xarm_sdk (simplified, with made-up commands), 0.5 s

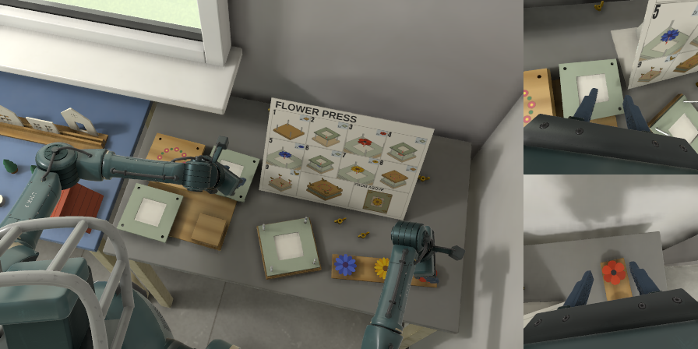R 543 -533 90, 16 -46 -87, -94 -33 0, 65. L 556 11 95, 51 -15 -85, -25 -97 2, 46. Base. Camera 42 -307 1358, 39 18 -90, 42 -91 0
right.set_servo_cartesian([543.2, -533.3, 90.2, 179.7, -29.1, -70.6])
right.set_gripper_position(504)
left.set_servo_cartesian([556.0, 10.6, 94.5, 178.7, -32.1, -13.8])
left.set_gripper_position(357)
base.move(0.0, 0.0, 0.0)

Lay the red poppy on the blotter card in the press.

right.set_servo_cartesian([543.0, -533.6, 90.6, 179.7, -29.1, -70.6])
left.set_servo_cartesian([579.4, 92.8, 94.3, 180.0, -33.2, 5.3])
